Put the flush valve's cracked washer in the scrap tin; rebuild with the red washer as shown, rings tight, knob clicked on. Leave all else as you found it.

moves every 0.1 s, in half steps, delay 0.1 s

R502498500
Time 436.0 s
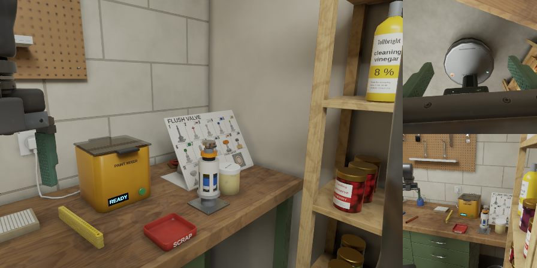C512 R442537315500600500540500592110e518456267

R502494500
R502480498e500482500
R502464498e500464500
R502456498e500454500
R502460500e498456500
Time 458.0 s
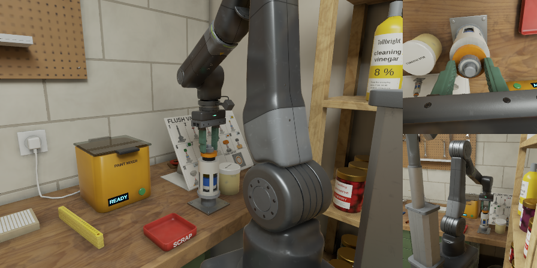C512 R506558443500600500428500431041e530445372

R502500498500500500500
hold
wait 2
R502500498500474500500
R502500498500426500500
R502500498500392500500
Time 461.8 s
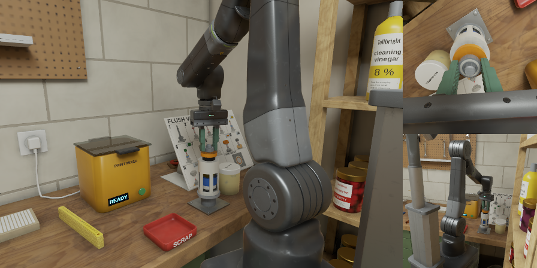C512 R506557443500600500405500469037e530445371

hold
R502500500500526500500
R502500500500574500500
R500500500500610500500
R500498500500620500500
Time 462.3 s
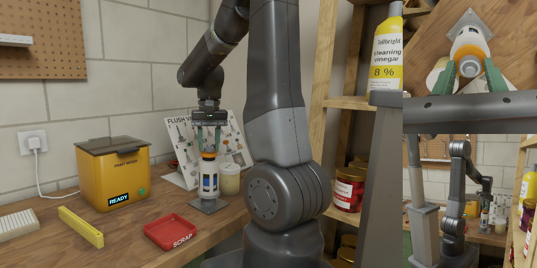C512 R506557443500600500401500515041e530445372

R500498500500622500500
R500500498500622500500
R500500498500622500500
R500500498500620500500
R502500500500620500500
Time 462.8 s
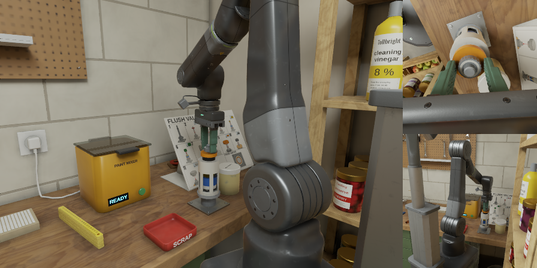C512 R506557443500600500471500596041e530445372

R502500500500622500500
R500498500500622500500
R500498498500620500500
R500500498500620500500
R500500498500622500500
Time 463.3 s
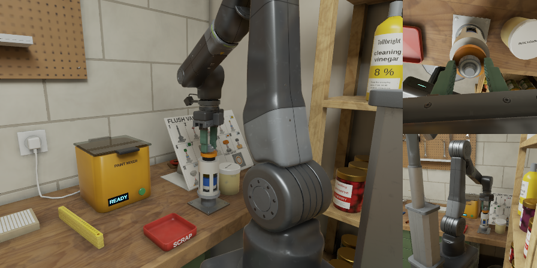C512 R506557443500600500573500568041e530445371

R500500500500622500500
R502498500500622500500
R502498500500622500500
R500500498500620500500
R500500498500620502500
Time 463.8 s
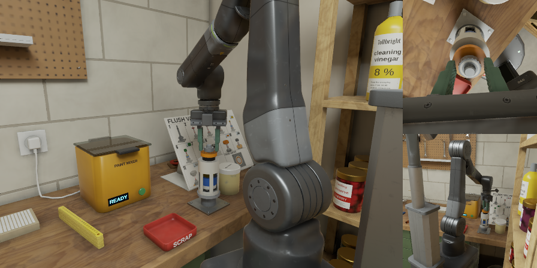C512 R506557443500600500596500474041e530445371

R500500498500622502500
R502498500500622500500
R500500500500620500500
R500500500500620500500
R500500498500622500500
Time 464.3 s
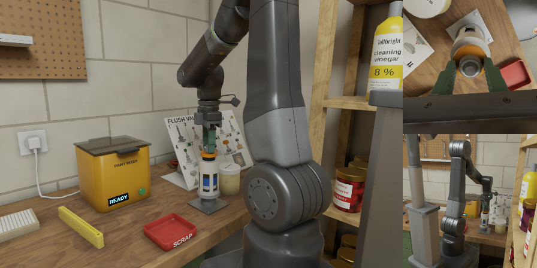C512 R506557443500600500519500402041e530445372

R502498498500622500500
R502498498500622500500
R500500500500594500500
R500500500500546500500
hold
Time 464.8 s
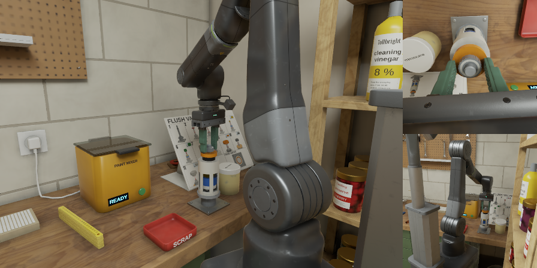C512 R506557443500600500428500430041e530445372

hold
hold
R500500498500500500481
hold
hold
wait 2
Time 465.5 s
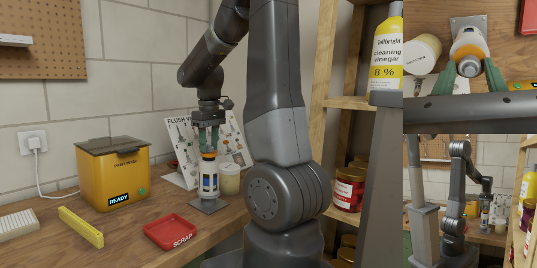C512 R506557443500600500428500431031e530445372

hold
R500498500500474500500
R500498500500426500500
R500498500502392502500
R500498500500380502500
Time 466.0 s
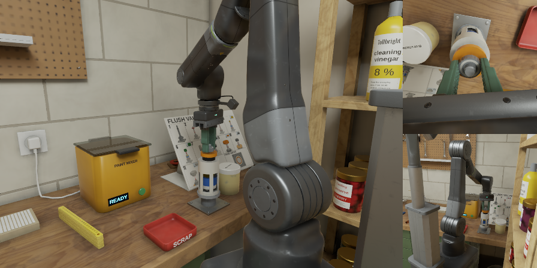C512 R506557443500600500456500410031e530445372

R500498500500378500500
R500498500502378500500
R500498500500378500500
R500498500500378500500
R500498500500380500500
